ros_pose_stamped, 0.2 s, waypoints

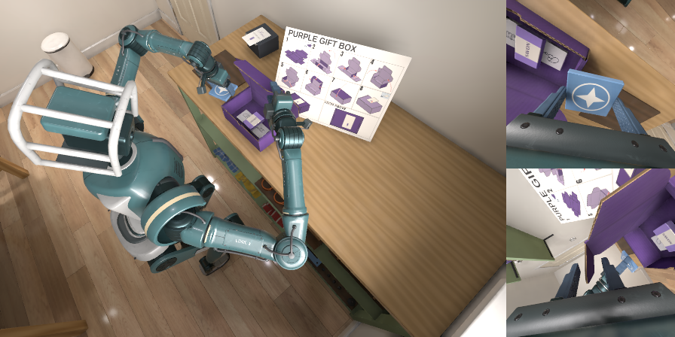R 510 -92 1073, 45 88 -16, -32 -1 -95, 40. L 453 147 955, 25 9 -97, -32 95 0, 84. Base. Camera 145 -550 1698, 21 41 -89, 77 -63 -11
right_pose: {position: {x: 0.5104, y: -0.0921, z: 1.0730}, orientation: {x: -0.708, y: 0.281, z: -0.063, w: 0.644}}
right_gripper: {position: 0.0402}
left_pose: {position: {x: 0.4532, y: 0.1469, z: 0.9545}, orientation: {x: -0.163, y: 0.978, z: 0.023, w: 0.130}}
left_gripper: {position: 0.0841}
base: {forward: 0.0000, left: 0.0000, turn_left: 0.000}

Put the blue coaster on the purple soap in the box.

right_pose: {position: {x: 0.5074, y: -0.1143, z: 1.0860}, orientation: {x: -0.714, y: 0.331, z: -0.009, w: 0.617}}
left_pose: {position: {x: 0.4532, y: 0.1089, z: 0.9533}, orientation: {x: -0.081, y: 0.988, z: 0.013, w: 0.131}}
left_gripper: {position: 0.0782}
base: {forward: -0.0001, left: -0.0002, turn_left: 0.000}
